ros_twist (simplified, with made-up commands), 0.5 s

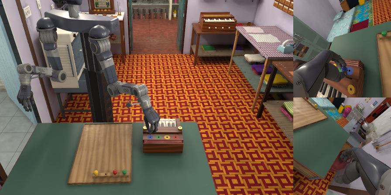R 440 -118 998, 0 0 -100, 86 50 0, 64, tips 15 7 125, 24 86 125, 6 86 125, -10 40 66, -22 39 59. L 306 651 965, 0 -1 -100, -47 -88 1, 13, tips 15 -31 124, 25 -59 126, 6 -59 125, -10 -42 56, -22 -41 51. Base. Camera 1244 1050 1890, -75 -34 -56, -41 91 0

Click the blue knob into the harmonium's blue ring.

right_twist: {linear: {x: 0.000, y: 0.000, z: 0.000}, angular: {x: 0.00, y: 0.00, z: 0.00}}
right_gripper: {position: 0.064}
right_thumb: {thumb_x: 0.000, thumb_y: 0.000, thumb_z: 0.000}
right_index: {index_x: 0.000, index_y: 0.000, index_z: 0.000}
right_middle: {middle_x: 0.000, middle_y: 0.000, middle_z: 0.000}
right_ring: {ring_x: 0.000, ring_y: 0.000, ring_z: 0.000}
right_little: {little_x: 0.000, little_y: 0.000, little_z: 0.000}
left_twist: {linear: {x: -0.001, y: 0.001, z: -0.013}, angular: {x: -0.01, y: -0.07, z: 0.00}}
left_gripper: {position: 0.000}
left_thumb: {thumb_x: 0.000, thumb_y: 0.000, thumb_z: 0.000}
left_index: {index_x: 0.000, index_y: 0.000, index_z: 0.000}
left_middle: {middle_x: 0.000, middle_y: 0.000, middle_z: 0.000}
left_ring: {ring_x: 0.000, ring_y: 0.000, ring_z: 0.000}
left_little: {little_x: 0.000, little_y: 0.000, little_z: 0.000}
cmd_vel: {linear: {x: 0.000, y: 0.000}, angular: {z: 0.000}}
